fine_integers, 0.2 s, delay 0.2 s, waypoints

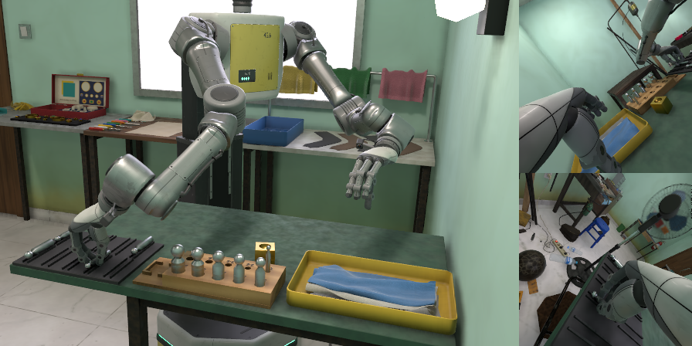R 390 -713 809, -10 19 -98, -87 -50 0, 6, tips 17 43 134, 26 65 135, 7 65 135, -11 45 62. L 716 -213 927, 13 -48 -87, -24 84 -49, 93, tips 10 4 133, 25 -106 136, 6 -106 136, -11 -107 132. Base. Camera 1356 -1152 1303, -69 66 -28, 69 73 2
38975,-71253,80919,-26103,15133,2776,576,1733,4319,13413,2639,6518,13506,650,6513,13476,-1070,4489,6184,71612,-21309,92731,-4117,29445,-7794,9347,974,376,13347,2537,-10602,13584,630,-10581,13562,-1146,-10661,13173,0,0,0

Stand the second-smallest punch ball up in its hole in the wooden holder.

39662,-70526,84919,-26101,15123,2773,0,1929,6401,12519,2360,5339,13140,650,5613,13177,-1069,4539,6068,71595,-21277,92758,-4116,29443,-7800,9389,922,420,13432,2532,-10599,13585,627,-10595,13562,-1143,-10676,13171,2,-7,1
